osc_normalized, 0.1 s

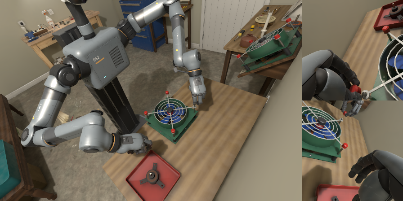R 491 -269 176, 1 0 -100, 61 79 0, 50, tips 17 14 123, 27 80 124, 6 80 125, -13 40 66. L 579 102 151, 1 0 -100, -68 74 -1, 10, tips 16 -31 124, 25 -58 125, 6 -58 124, -14 -42 57. Base. Camera 773 -376 731, -51 47 -72, 80 57 -20

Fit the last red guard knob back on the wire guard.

[0.000, 0.000, 0.000, 0.000, 0.000, 0.000, -0.04, 0.000, 0.000, 0.000, 0.000, 0.000, 0.000, 0.000, 0.000, 0.000, 0.000, 0.000, 0.000, 0.000, 0.000, 0.000, 0.000, 0.000, 0.000, 1.00, 0.000, 0.000, 0.000, 0.000, 0.000, 0.000, 0.000, 0.000, 0.000, 0.000, 0.000, 0.000, 0.000, 0.000, 0.000]
